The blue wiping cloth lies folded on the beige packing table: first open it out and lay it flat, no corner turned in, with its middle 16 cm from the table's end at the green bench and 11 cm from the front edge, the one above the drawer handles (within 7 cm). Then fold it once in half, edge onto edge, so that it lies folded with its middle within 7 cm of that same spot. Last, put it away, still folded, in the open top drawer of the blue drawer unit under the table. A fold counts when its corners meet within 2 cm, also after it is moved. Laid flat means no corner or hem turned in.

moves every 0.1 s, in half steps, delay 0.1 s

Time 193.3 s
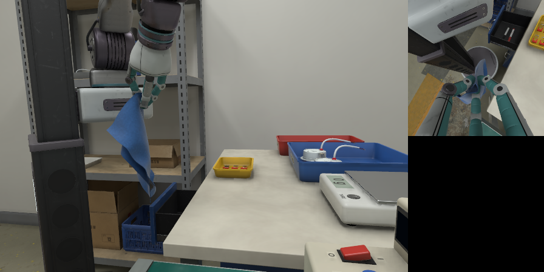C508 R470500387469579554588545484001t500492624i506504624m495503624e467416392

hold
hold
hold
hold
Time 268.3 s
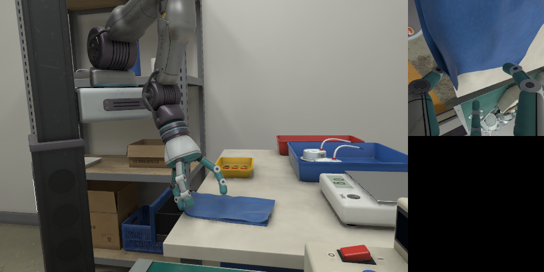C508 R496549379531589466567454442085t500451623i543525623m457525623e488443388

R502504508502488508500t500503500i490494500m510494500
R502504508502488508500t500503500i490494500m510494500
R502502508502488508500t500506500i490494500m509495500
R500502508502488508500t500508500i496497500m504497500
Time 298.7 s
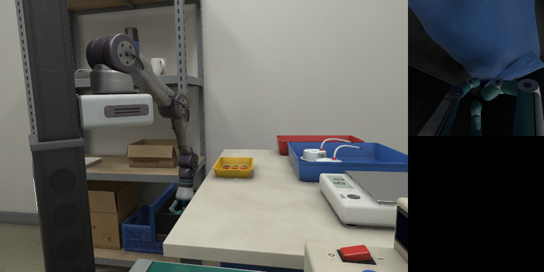C508 R478616501489598482506483402008t500500623i514508591m486508591e474506495

Re508494516
Re506498514
R500500498e504500510
Re502502506
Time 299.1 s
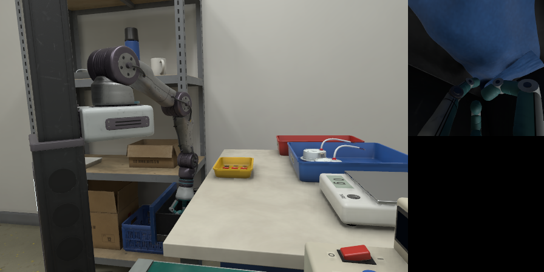C508 R478616501489598482506483402008t500500623i514508591m486508591e477505498

hold
hold
hold
hold
R496510496
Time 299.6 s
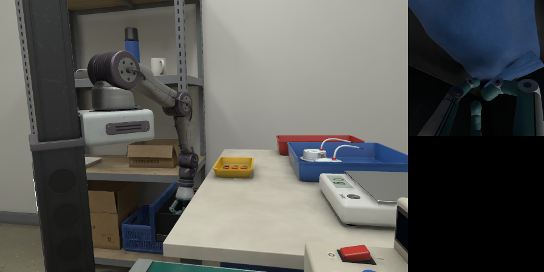C508 R478616501489598482506483402008t500500623i514508591m486508591e477505499

R492518492
R490520486
R492514484
R494510480
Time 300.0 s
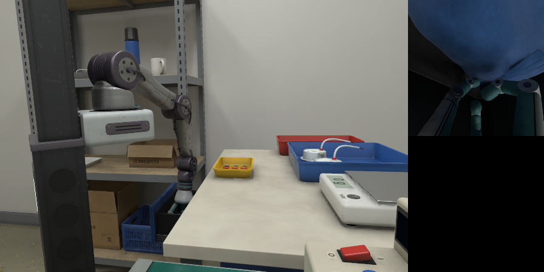C508 R477619499489598482506483402008t500500623i514508591m486508591e476507498

R496504478
R496502476
R498500478
R500494480
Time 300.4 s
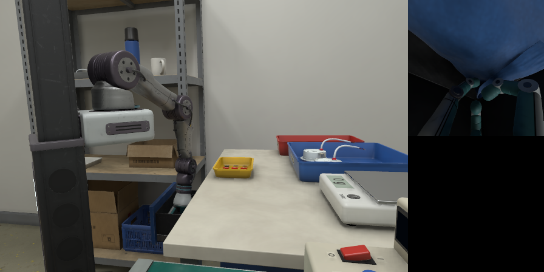C508 R476620495489598483506483402008t500500623i514508591m486508591e478508497

R502488482500500502500
R504482486
R504482488
R502488494
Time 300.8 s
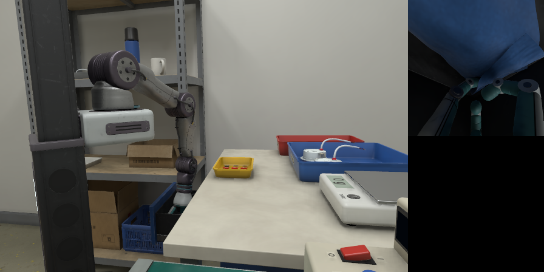C508 R477618492488598483506483402008t500500623i514508591m486508591e480506497

hold
R500498500
hold
hold
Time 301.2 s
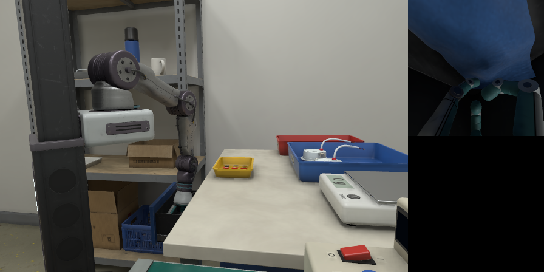C508 R477617492488598483506483402008t500500623i514508591m486508591e481504497

hold
hold
R502476500504500498500
R504452504506498496500
R506438508506498496500
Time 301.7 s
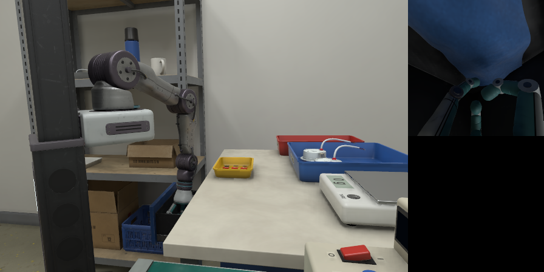C508 R477614492489598484506485401008t500500623i514508591m486508591e481503497

R506432510506498496500
R508426512506496496500
R512420516508494496500
R514418518508492496500
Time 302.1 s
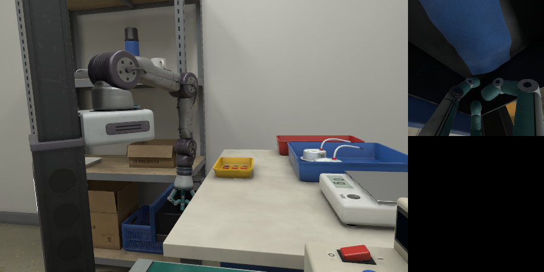C508 R479600494492599489508489401008t500500623i514508591m486508591e483488500

R514418518508492496500
R512428514506492496500
R510444512504494498500
R506468506
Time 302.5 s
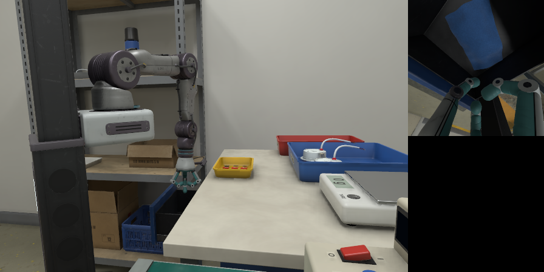C508 R482583498496600494513494401008t500500623i514508591m486508591e483469499

R502488502502498500500
hold
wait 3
R500500498
hold
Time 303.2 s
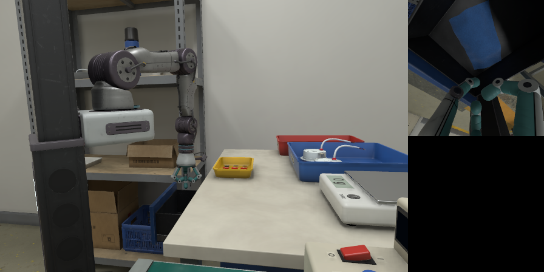C508 R482581499496600494514495401008t500500623i514508591m486508591e482468499

R500500498
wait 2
R504494508502492500500
R510486518506482498500
R514480528508472496500
R518478534510466496500
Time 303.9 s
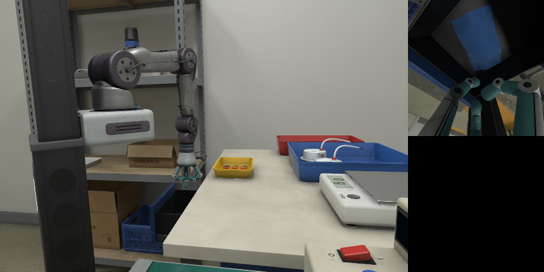C508 R483580500497600496520496402008t500500623i514508591m486508591e482467499

R520476538510464494500
R520474536510464494500
R520474536510464492500
R520476536510464492500
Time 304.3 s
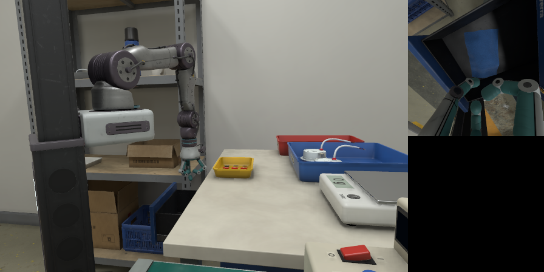C508 R488575509502600503546501411008t500500623i514508591m486508591e481461498

R518476536508464492500
R518476536508464492500
R520476538508464490500
R520476536508466490500
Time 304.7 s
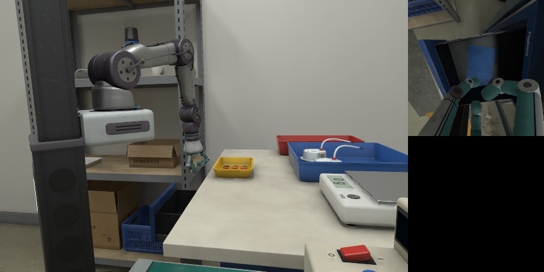C508 R491571516506599508565503424008t500500623i514508591m486508591e480459498

R516480528506472492500
R510486518504480494500
R506492508
R502496502502496498500
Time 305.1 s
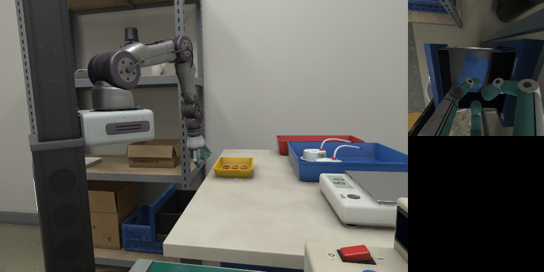C508 R495567522509599514579501438008t500500623i514508591m486508591e479457498

hold
hold
R500476494498500502500
R500450490
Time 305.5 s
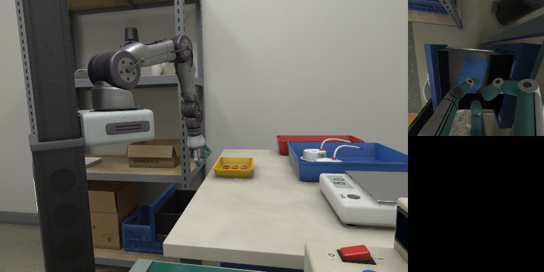C508 R495567523510598515580501440008t500500623i514508591m486508591e479457498

R502424486496500502500
R502410484496500504500
R502404482494500504500
R500402482494500504500
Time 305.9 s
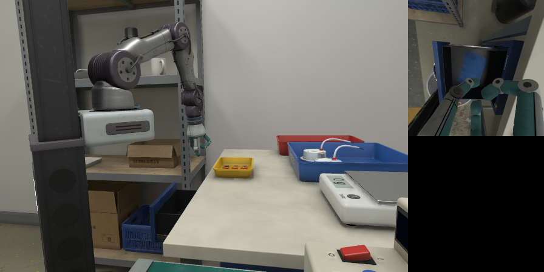C508 R495553521508599512580501440008t500500623i514508591m486508591e477445493

R500404484494500504500
R500408484
R502426486496500502500
R502446488496500502500
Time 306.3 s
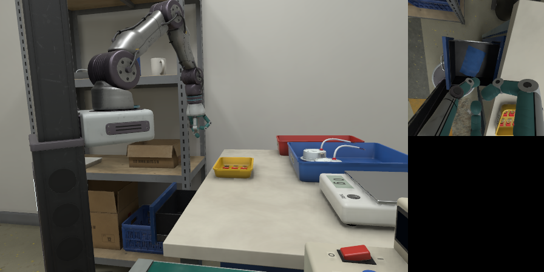C508 R495532517506599509580500440008t500500623i514508591m486508591e471429483

R502472494
hold
hold
R500500498
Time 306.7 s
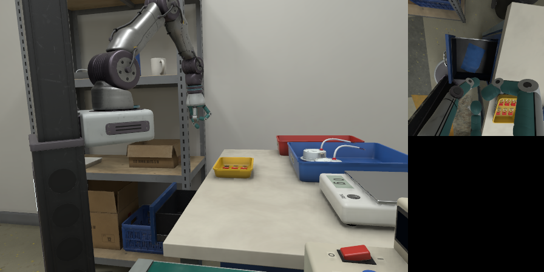C508 R495527516505600507580500440008t500500623i514508591m486508591e470427481

Rm500500501
R500498498t500490504i502501510m497502510
Rt500468507i514508526m485509526
Rt500446504i534519532m466520532
Rt500442497i541524523m459524523
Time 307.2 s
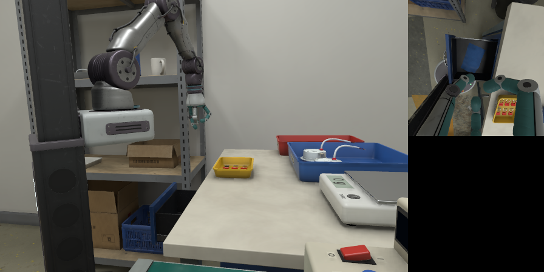C508 R495527516505600507580500440029t500482629i520511608m480512608e470427481

Rt500459493i531518509m469518509
Ri518511499m482510499
hold
hold
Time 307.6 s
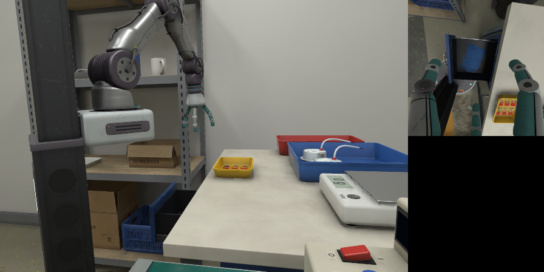C508 R495527516505600507580500440119t500432624i558533624m442533623e470427481

Rm498501500
hold
hold
hold
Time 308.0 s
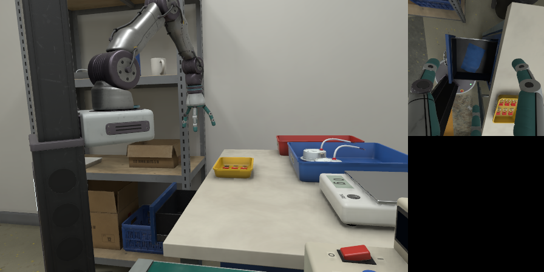C508 R495527516505600507580500440119t500431623i559534623m440535623e470427481

hold
hold
hold
hold
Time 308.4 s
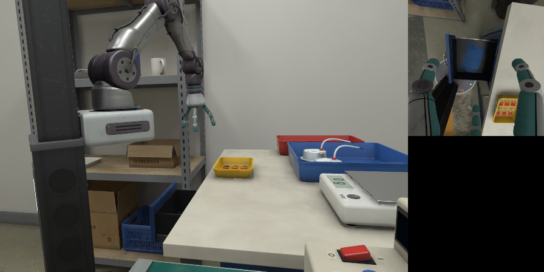C508 R495527516505600507580500440119t500431623i559534623m440535623e470427481

done
